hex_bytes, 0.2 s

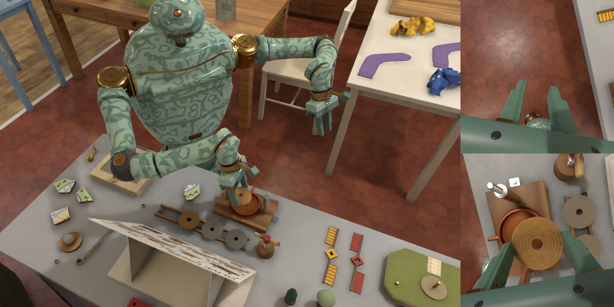R 25 873 636, 23 97 -11, -39 -1 -92, 66. L 324 806 860, 22 94 -27, -78 0 -62, 30. Base. Camera 1008, -1 73 68, 100 1 0

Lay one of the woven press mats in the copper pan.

8256D48A37EC80E83D739800800800800800800BA1800800800
